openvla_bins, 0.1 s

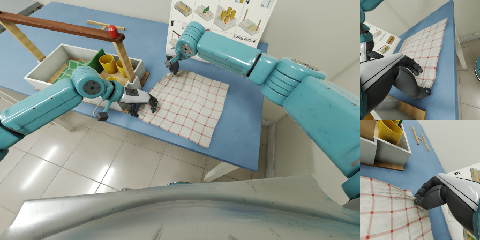R -26 -215 627, 1 48 88, -48 -77 43, 0, tips 15 42 123, 21 54 125, 4 53 125. L -140 -31 560, 0 48 88, -92 34 -18, 50, tips 15 -14 124, 21 -79 125, 4 -79 125. Base. Camera 494, 0 -47 -88

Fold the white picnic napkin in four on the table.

128 128 128 128 128 128 1 128 128 128 128 128 128 128 128 128 128 129 129 128 128 128 134 128 128 128 128 128 128 128 128 128 128 128 128
